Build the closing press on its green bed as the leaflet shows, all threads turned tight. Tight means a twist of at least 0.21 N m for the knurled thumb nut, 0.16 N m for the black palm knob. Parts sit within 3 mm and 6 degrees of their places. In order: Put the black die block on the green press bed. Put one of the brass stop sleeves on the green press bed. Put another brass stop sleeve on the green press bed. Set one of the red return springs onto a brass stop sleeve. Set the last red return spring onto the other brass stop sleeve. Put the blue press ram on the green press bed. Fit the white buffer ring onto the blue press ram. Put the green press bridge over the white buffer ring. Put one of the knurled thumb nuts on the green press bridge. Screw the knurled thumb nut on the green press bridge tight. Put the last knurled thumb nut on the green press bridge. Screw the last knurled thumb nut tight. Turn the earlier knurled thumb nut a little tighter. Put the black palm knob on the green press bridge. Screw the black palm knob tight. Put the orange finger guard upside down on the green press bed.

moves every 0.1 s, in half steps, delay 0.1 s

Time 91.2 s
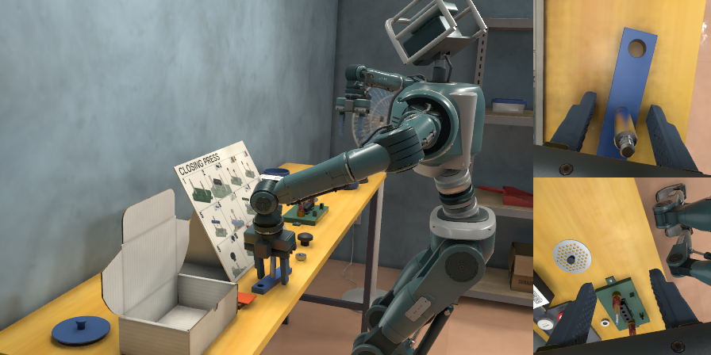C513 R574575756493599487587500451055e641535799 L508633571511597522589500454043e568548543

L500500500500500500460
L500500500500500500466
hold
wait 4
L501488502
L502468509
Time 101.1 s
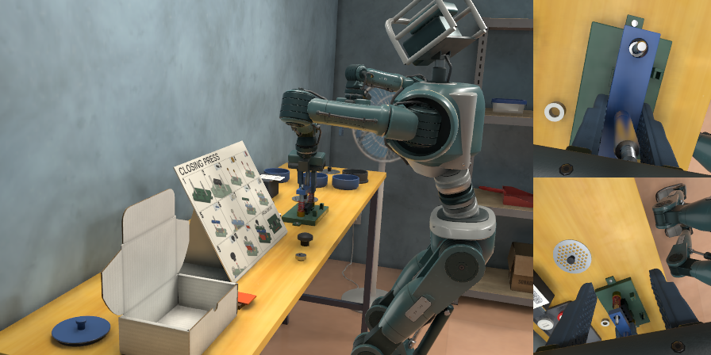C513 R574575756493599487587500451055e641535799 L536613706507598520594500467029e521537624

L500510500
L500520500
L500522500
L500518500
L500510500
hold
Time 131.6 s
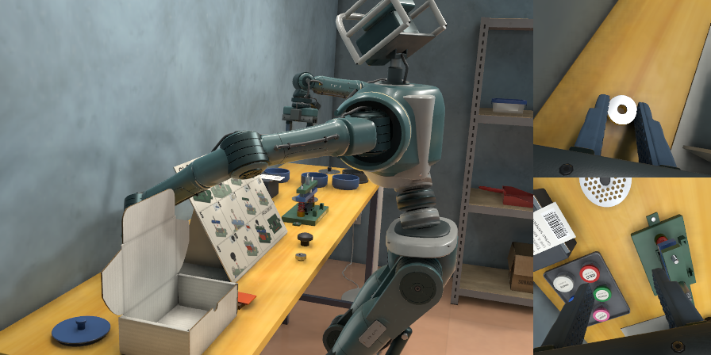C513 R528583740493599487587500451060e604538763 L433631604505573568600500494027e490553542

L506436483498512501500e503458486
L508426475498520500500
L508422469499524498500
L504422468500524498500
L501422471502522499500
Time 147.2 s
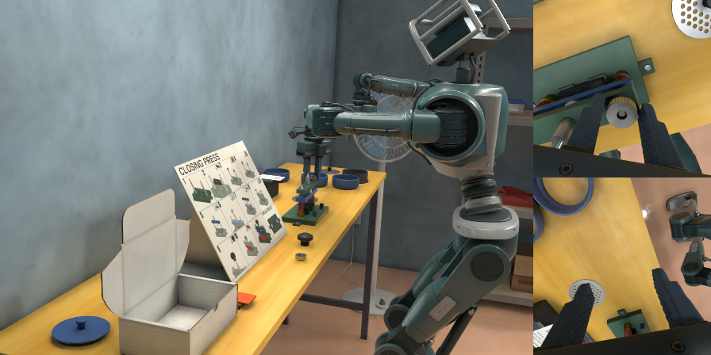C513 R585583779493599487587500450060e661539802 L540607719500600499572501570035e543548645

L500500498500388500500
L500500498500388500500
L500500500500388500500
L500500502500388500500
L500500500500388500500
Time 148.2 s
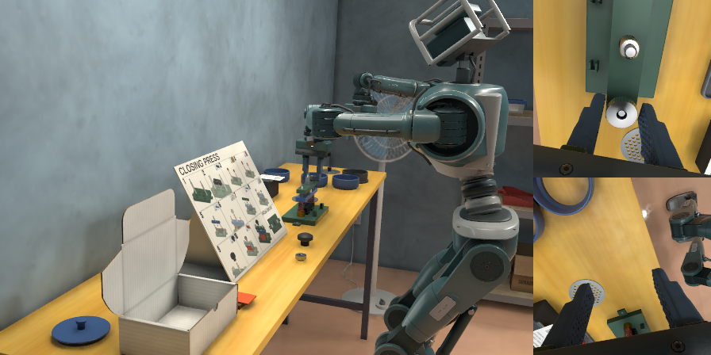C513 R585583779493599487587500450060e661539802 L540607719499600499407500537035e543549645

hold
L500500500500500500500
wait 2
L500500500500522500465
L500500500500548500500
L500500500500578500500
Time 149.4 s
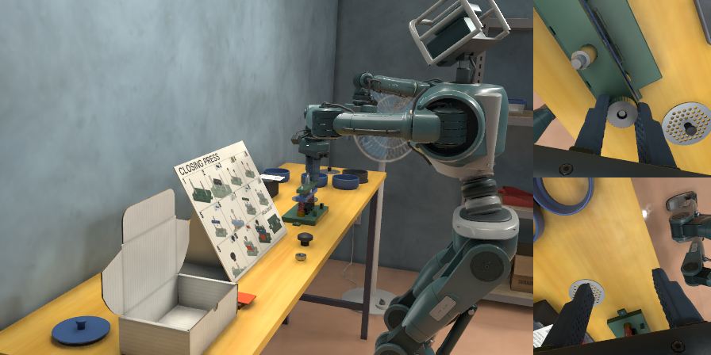C513 R585583779493599487587500450060e661539802 L540607719500600499460500592027e543549645

L500500500500614502500
L500500500500612502500
L500500500500612500500
L500500500500612500500
L500500500500612500500
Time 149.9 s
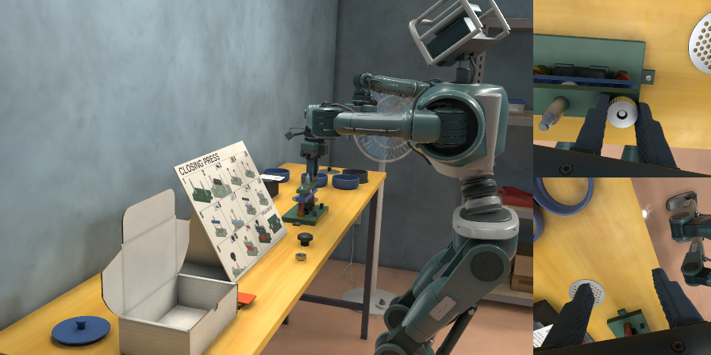C513 R584583779493599487587500450060e661539802 L540607719500600499556501583027e543548645

L500500500500612500500
L500500500500614500500
L500500500500614500500
L500500500500612500500
L500500500500612502500
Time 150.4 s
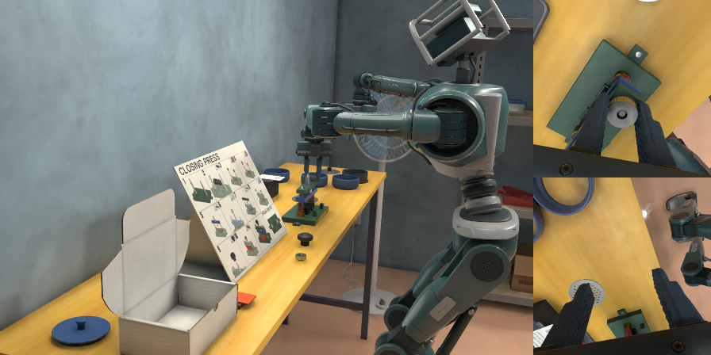C513 R585583779493599487587500450060e661539802 L540607719500600499599500486027e543548645

L500500500500612502500
L500500500500612500500
L500500500500614500500
L500500500500612500500
L500500500500612500500
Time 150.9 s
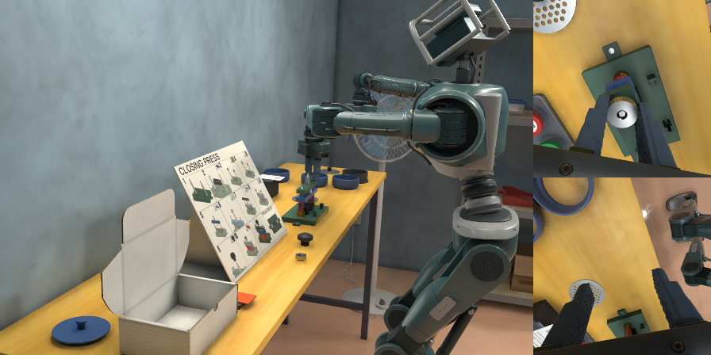C513 R585583779493599487587500450060e661539802 L540607719500600499550499413027e543548645

L500500500500612500500
L500500500500612500500
L500500500500612500500
L500500500500612500500
L500500500500612500500
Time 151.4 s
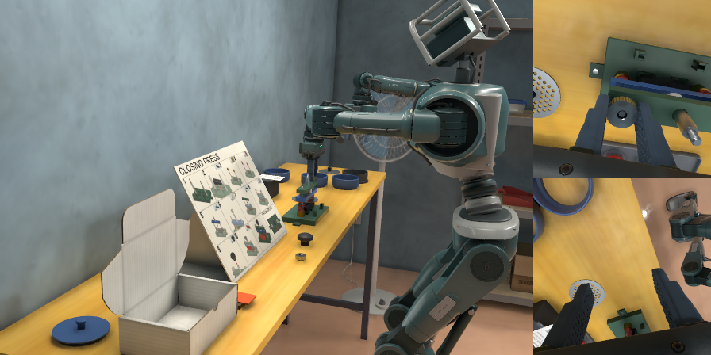C513 R585583779493599487587500450060e661539802 L540607719500600499454499411027e543548645

L500500500500612500500
L500500500500606500500
L500500500500568500500
hold
L500500500500504500500
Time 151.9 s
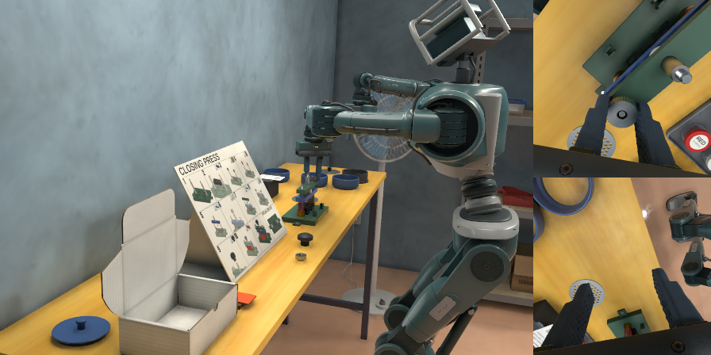C513 R585583779493599487587500450060e661539802 L540607719500600499402499482027e543547645

hold
L500500500500496500510
L500500500500478500508
L500500500500454500500
L500500500500424500500
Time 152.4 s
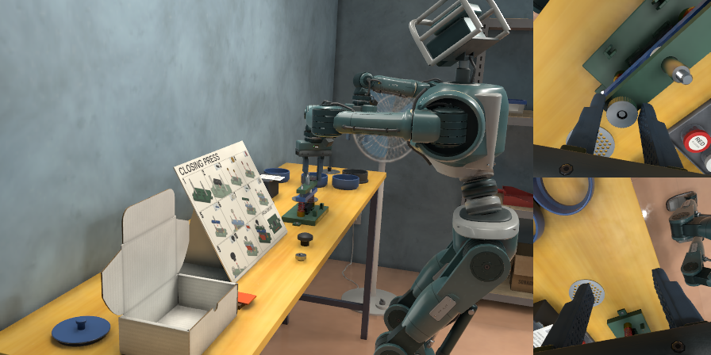C513 R585583779493599487587500450060e661539802 L540607719500600499406499467035e543547645

L500500500500402500500
L500500500500392500500
L500500500500388500500
L500500500500388500500
L500500500500386500500
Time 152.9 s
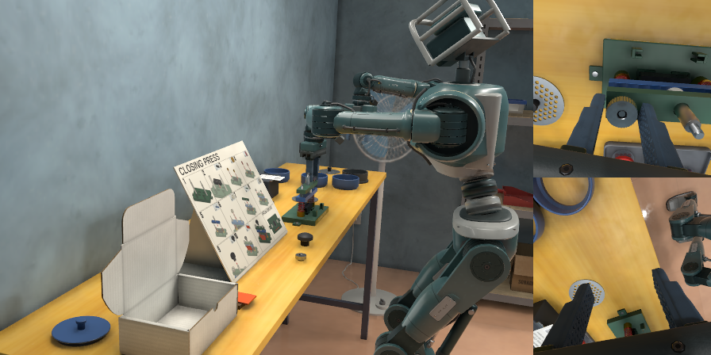C513 R585583779493599487587500450060e661539802 L540607719500600499462499407035e543548645

L500500500500388500500
L500500500500388500500
L500500500500388500500
L500500500500388500500
L500500500500390500500
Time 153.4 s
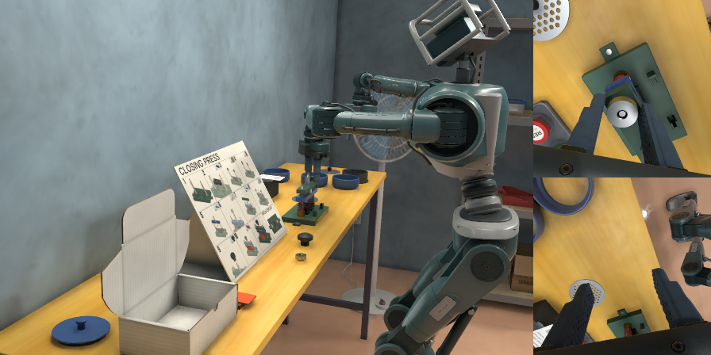C513 R585583779493599487587500450060e661539802 L540607719500600499558499419035e543548645

L500500500500388500500
L500500500500388500500
L500500500500388502500
L500500500500388502500
L500500500500388500500
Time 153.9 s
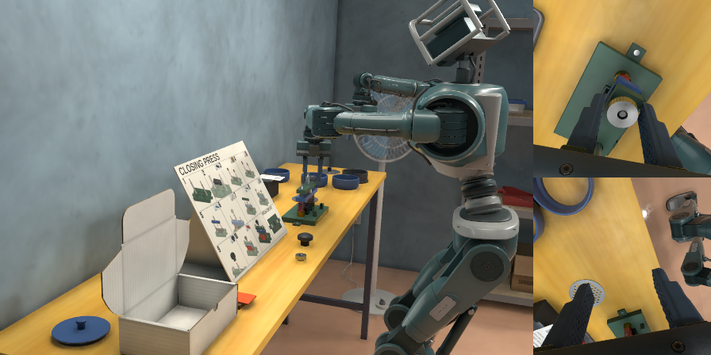C513 R585583779493599487587500450060e661539802 L540607719499600499599501516035e543548645

L500500500502388500500
L500500500500388500500
L500498500500388500500
L500498500500386500500
L500500500500388500500
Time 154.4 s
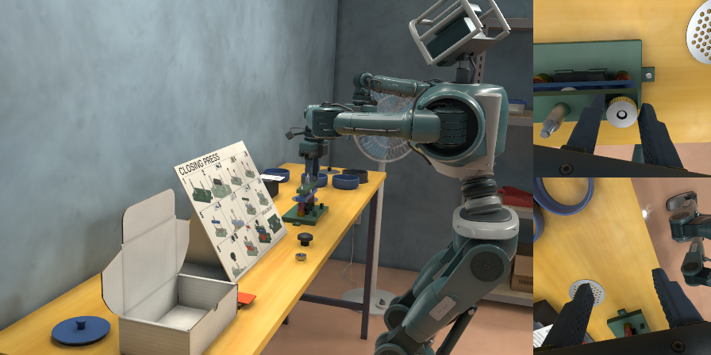C513 R585583779493599487587500450060e661539802 L540607719500600499548501588035e543548645

L500500500500388500500
L500500500500388500500
L500500500500388500500
L500500500500388500500
L500500500500388500500
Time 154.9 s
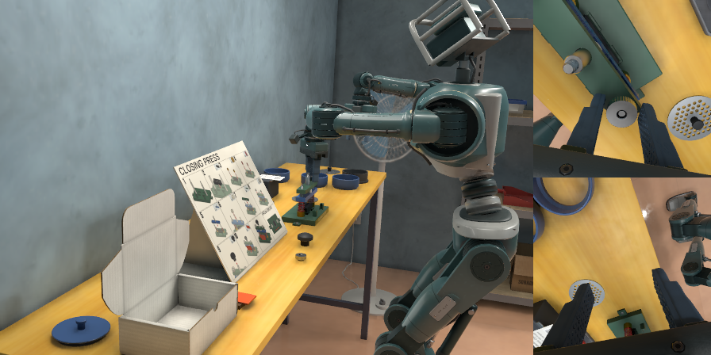C513 R585583779493599487587500450060e661539802 L540607719500600499452501588035e543549645

L500500500500388500500e500494500
L500500500500396500500
L500498500500432500500
hold
L500500500
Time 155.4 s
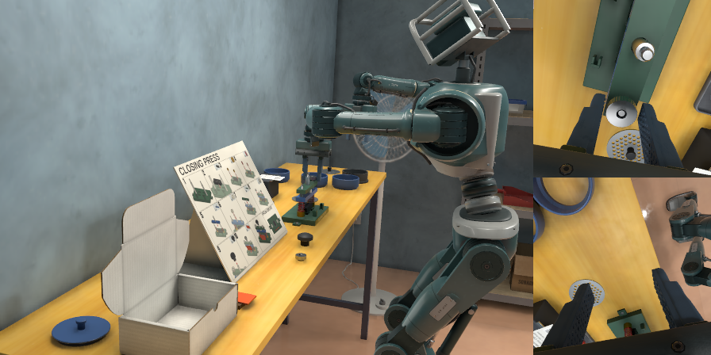C513 R584583779493599487587500450060e661538802 L540607719500600499403500526035e543548645

L500500500500500500500
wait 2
L500500500500522500465
L500500500500548500500
L500500500500578500500
L500500500500600500500
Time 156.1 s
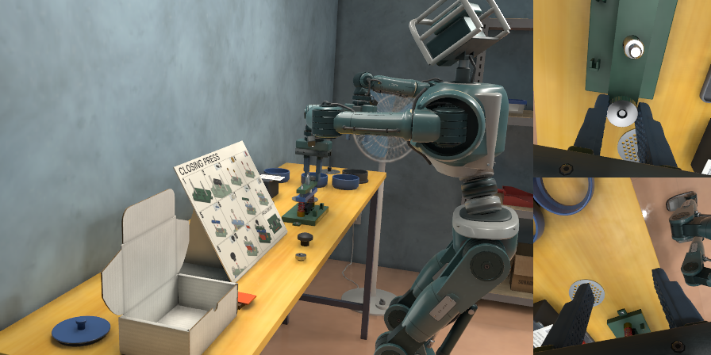C513 R585583779493599487587500450060e661538802 L540607719500600499411500546027e543548645

L500500500500610500500
L500500500500612500500
L500500500500612500500
L500500500500612500500
L498500500500612500500
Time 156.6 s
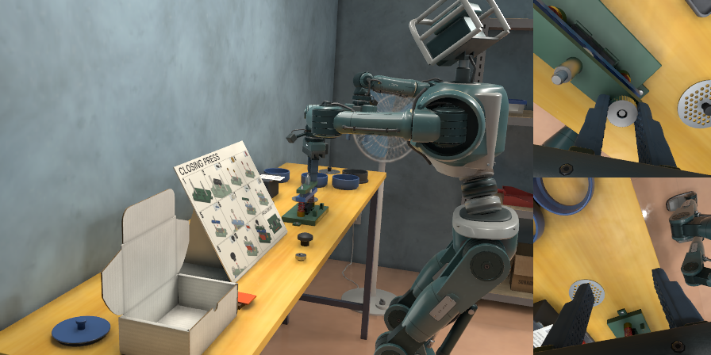C513 R585583779493599487587500450060e661538802 L540607719500600499499501600027e543548645

L500500500500614500500
L500500500500612500500
L500500500500612500500
L500500500500612500500
L500500500500612500500
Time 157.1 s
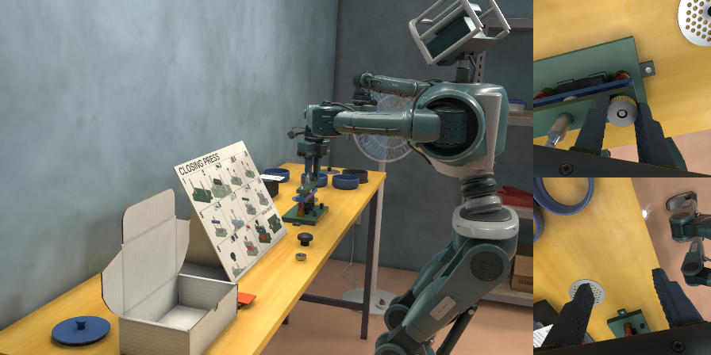C513 R585583779493599487587500450060e661538802 L540607719500600499585501553027e543547645

L500500500500612500500
L500500500500612500500
L500500500500612500500
L500500500500612500500
L500500500500612500500
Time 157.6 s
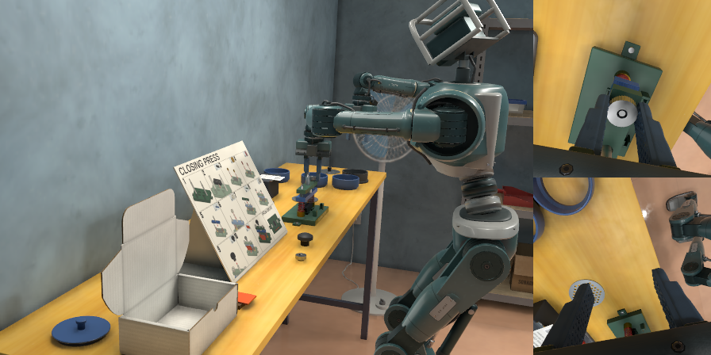C513 R585583779493599487587500450060e661538802 L540607719500600499594500467027e543547645

L500500500500614500500
L500502500500612500500
L500502500500612500500
L500502500500612500500
L500502500500612500500
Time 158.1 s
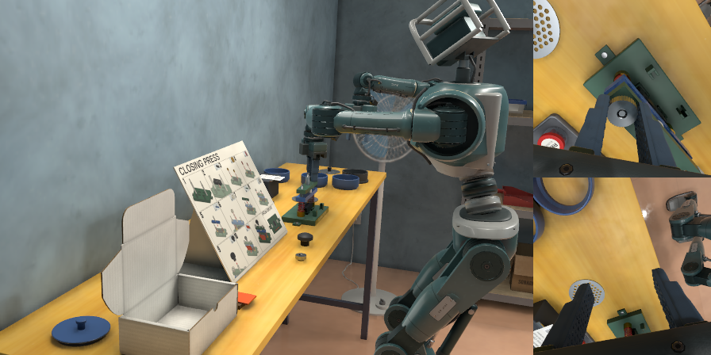C513 R585583779493599487587500450060e661538802 L540607719500600499512499401027e543547645

L500502500500612500500
L500502500500612500500
L500502500500612500500
L500502500500612500500
L500502500500614500500
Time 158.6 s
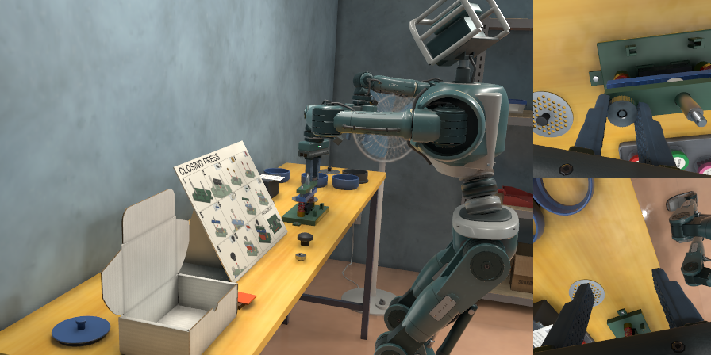C513 R585583779493599487587500450060e661538802 L540607719500600499429499429027e543547645

L500502500500604500500
L500502500500568500500
hold
hold
L500500500500500500500
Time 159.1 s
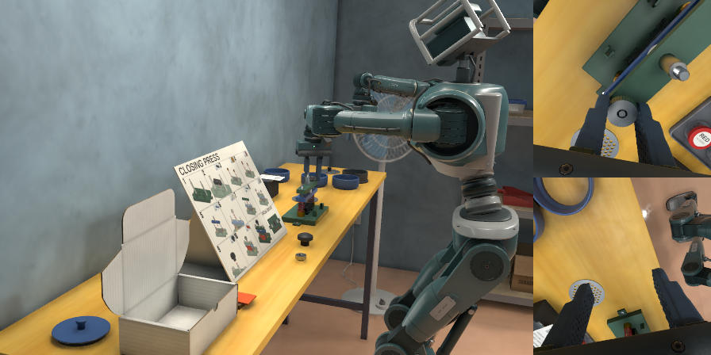C513 R585583779493599487587500450060e661538802 L540607719500600499402500482027e543547645

hold
L500500500500496500510
L500500500500478500508
L500500500500456500500
L500500500500428500500
L500500500500408500500
L500500500500398500500
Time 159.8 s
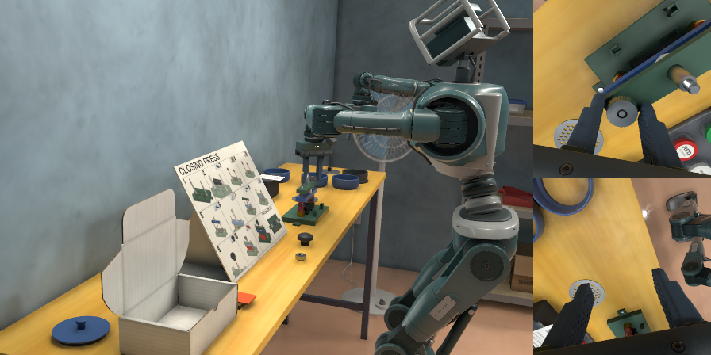C513 R585583779493599487587500450060e661538802 L540607719500600499411499454035e543547645

L500500500500396500500
L500500500500396500500
L500500500500394500500
L500500500500394500500
L500500500500394500500
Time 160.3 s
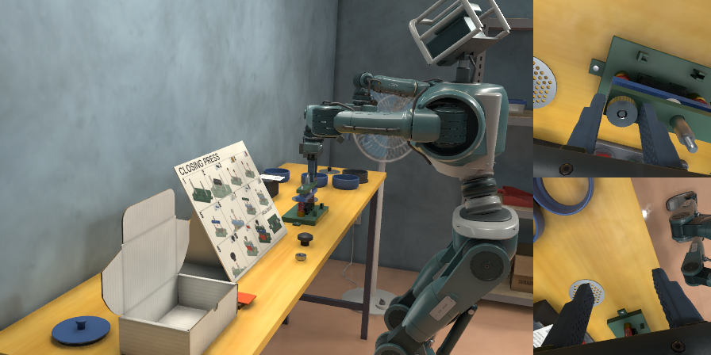C513 R585583779493599487587500450060e661538802 L540607719500600499494499400035e543547645

L500500500500394500500
L500500500502394500500
L500500500502396500500
L500500500500394500500
L500500500500396500500
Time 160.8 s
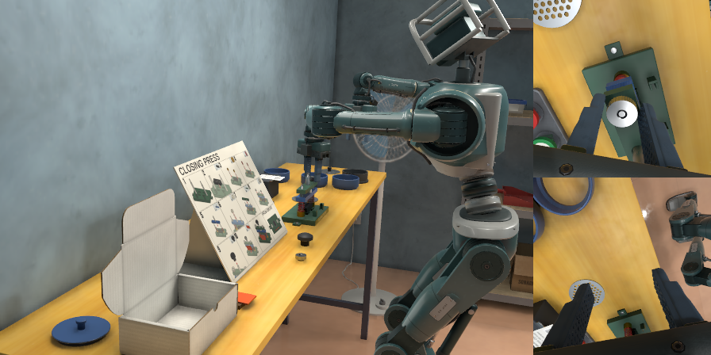C513 R585583779493599487587500450060e661538802 L540607719500600500571500430035e542548645

L500500500500394500500
L500498500500394500500
L500498500500402500500
L500500500500436500500
hold
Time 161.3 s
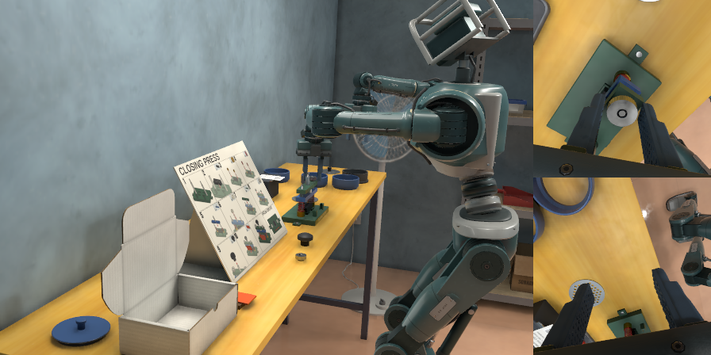C513 R585583779493599487587500450060e661538802 L540607719499600499599501515035e543548645

hold
L500500500500500500500
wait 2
L500500500500522500465
L500500500500546500500
L500500500500574500500
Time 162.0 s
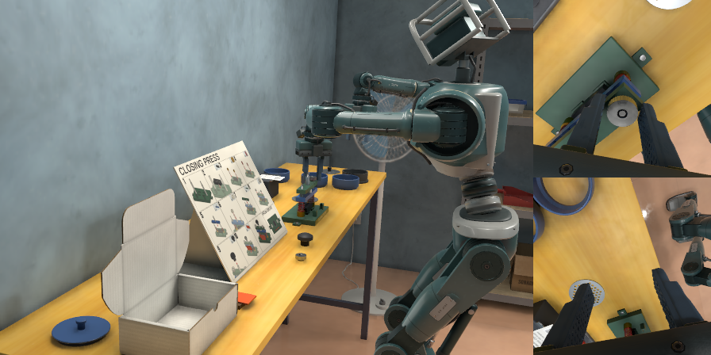C513 R585583779493599487587500450060e661538802 L540607719499600499598501521034e543548645

L500500500500592500500
L500500500500604500500
L500500500500606500500
L500500500500606500500
L500500500500604500500
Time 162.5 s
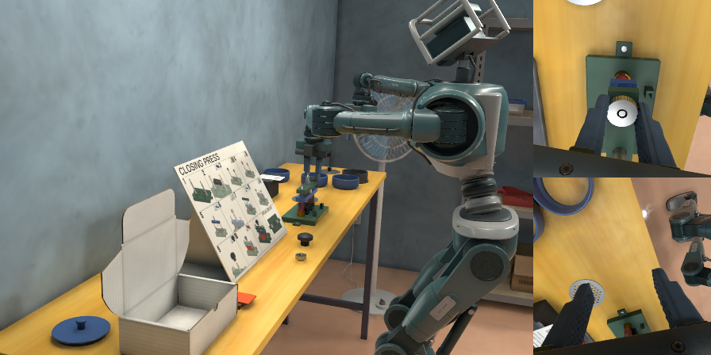C513 R584583779493599487587500450060e661538802 L540607719500600499583500444026e542548645

L500500500500606500500
L500500500500606500500
L500500500500606500500
L500500500500606500500
L500500500500606500500
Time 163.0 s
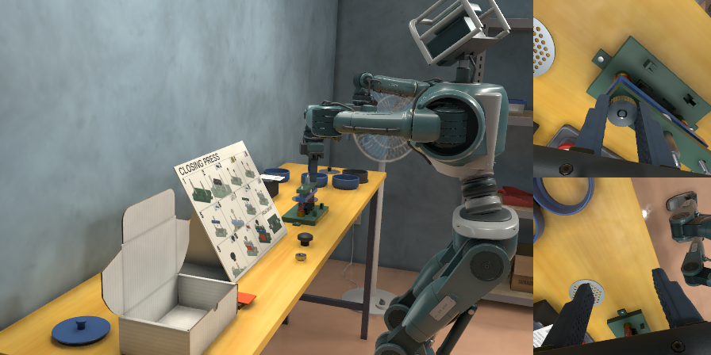C513 R585583779493599487587500450060e661538802 L540607719500600499503499400026e543547645

L500500500500600500500
L500500500500564502500
L500500500500528502500
L500500500500508500500
hold
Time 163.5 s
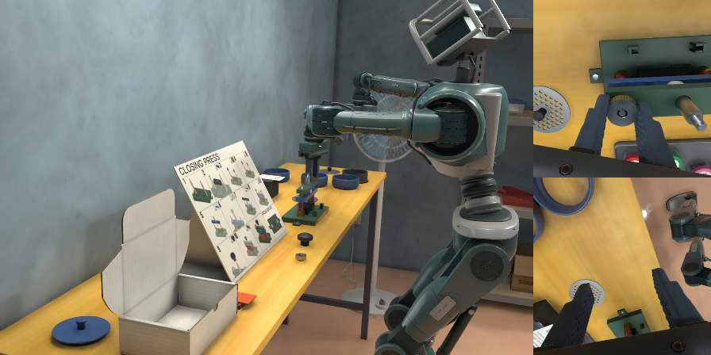C513 R585583779493599487587500450060e661538802 L540607719499600499442499419027e543547645

hold
L500500500500502500521
hold
hold
hold
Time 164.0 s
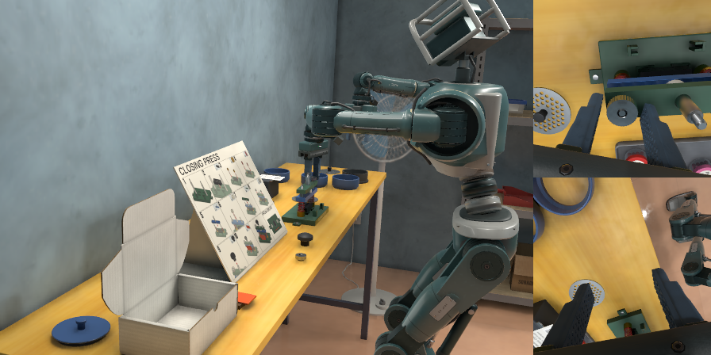C513 R585583779493599487587500450060e661538802 L540607719499600499441499420044e543547645

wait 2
L500496500
L500476498
L500450498
L499416494500496500500
L496398481500486500500
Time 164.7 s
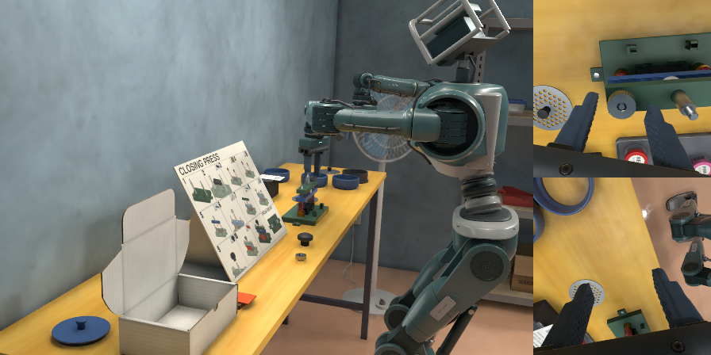C513 R584583779493599487587500450060e661538802 L540602719499600499440499420048e542545645

L490426438500458500500
L484474395500430498500
L482516372500414498500
L481536368499410498500
L483546368499412498500
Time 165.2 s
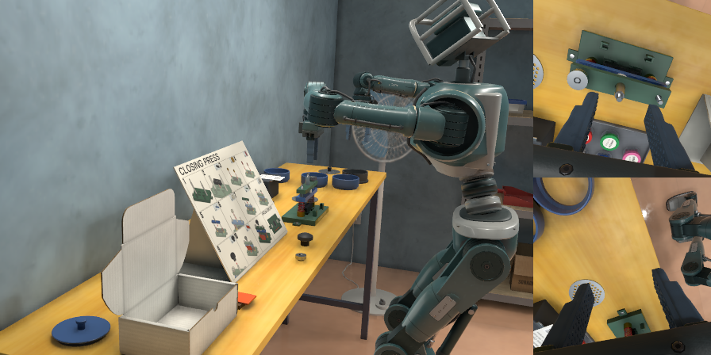C513 R584583779493599487587500450060e661538802 L538589701500600500480500402048e538538626

L482550370498412500500e507520370
L482550370498412500500e519514373
L482548372500412500500
L482546372500414498500
L482546370500412498500
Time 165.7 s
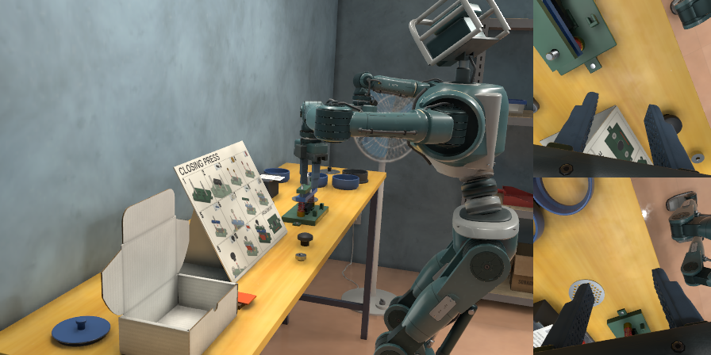C513 R585583779493599487587500450060e661539802 L534601667500600500556500417048e541543593

L482546372498414500500
L482546372498414500500
L482546372500414500500
L481546374500414500500
L482544378498418500500
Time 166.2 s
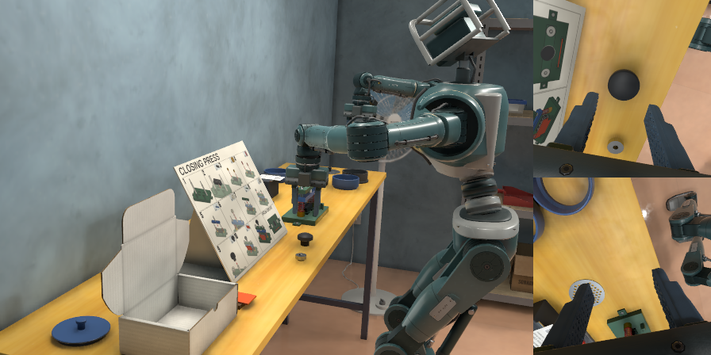C513 R585583779493599487587500450060e661539802 L530613633500600500598500482048e558548564

L483540385498424500500
L487530410500440500500
L490522440500458500500
L495512470500480500500
L498504491500494502500
